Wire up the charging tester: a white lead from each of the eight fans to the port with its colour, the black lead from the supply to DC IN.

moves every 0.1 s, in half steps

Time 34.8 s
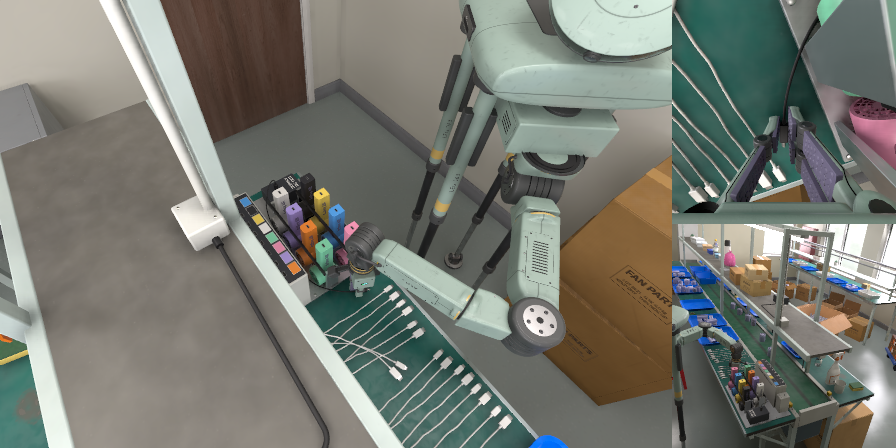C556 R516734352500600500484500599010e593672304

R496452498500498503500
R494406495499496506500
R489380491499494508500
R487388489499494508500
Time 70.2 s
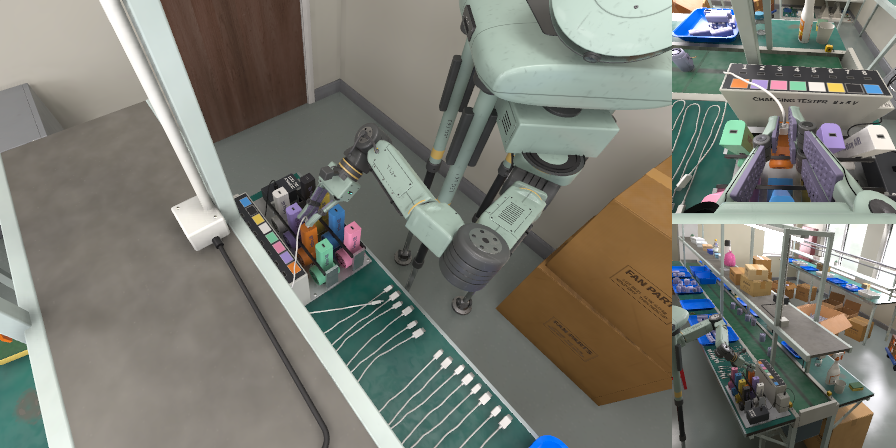C556 R483687380436563455440496580011e561643325

R499530498
R499532498
R499534498
hold
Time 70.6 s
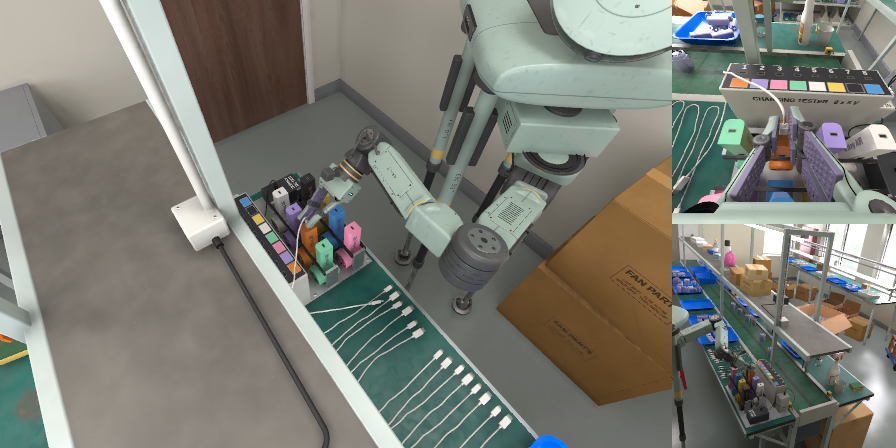C556 R484688380435561454440496580011e560643325

hold
hold
R499516498
R499502498
R499498498
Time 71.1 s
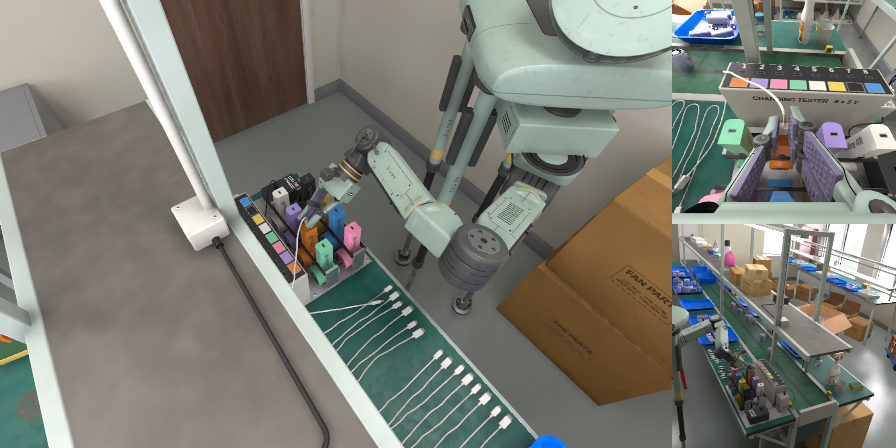C556 R483688379436563455440497580011e561643325

hold
hold
R500500500
R498502501500500500510
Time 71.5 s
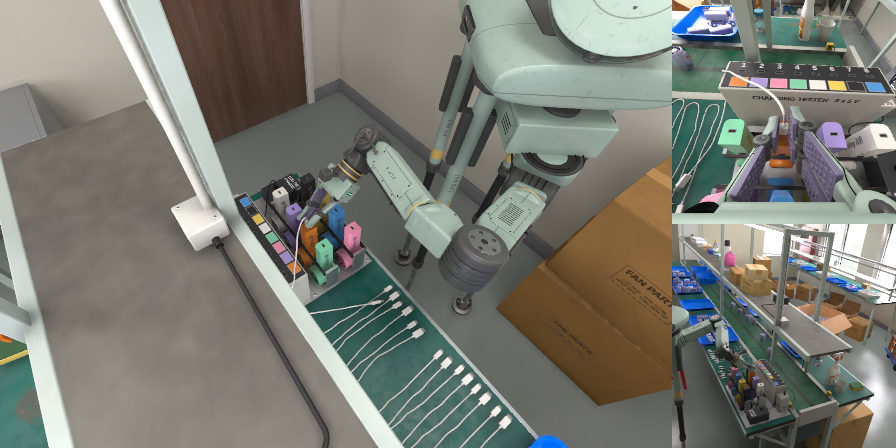C556 R483688379437564456440497580011e561643325

hold
hold
R501502502
hold
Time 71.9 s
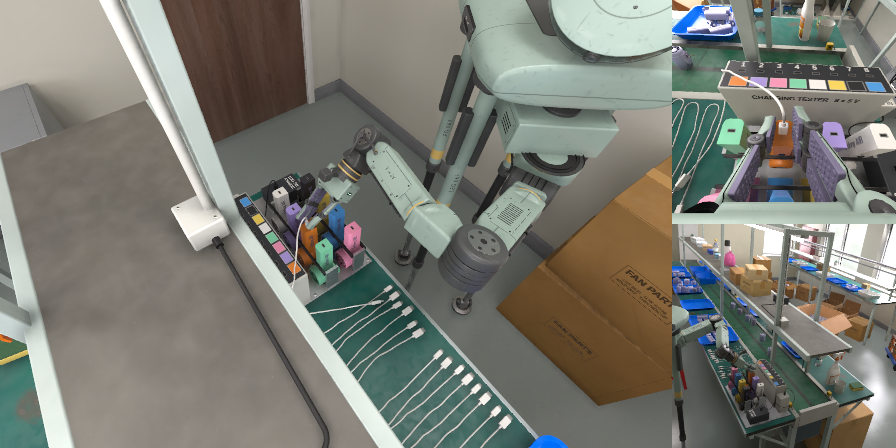C556 R483688380437564456440497580021e561643325

hold
hold
R510488507
R523474515
R534458520500502497500
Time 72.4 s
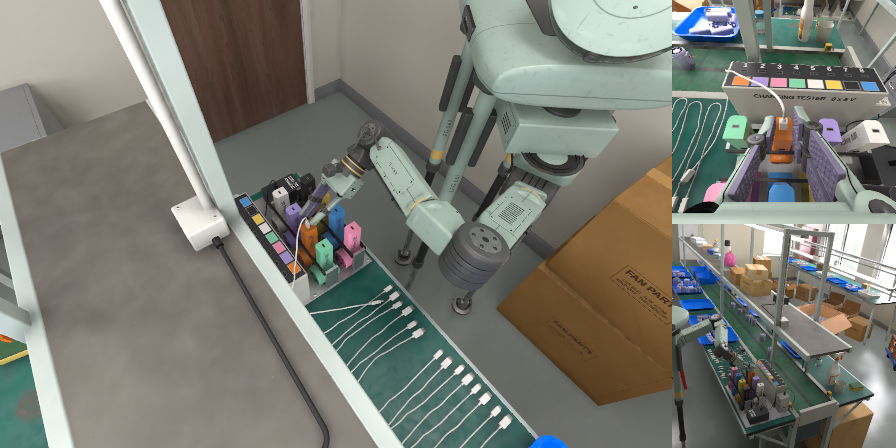C556 R486685382437564456440497580021e561642326

R540448518504502495507
R542438504507504490500
R548430487509508486500
R557434463512512479500e563500454
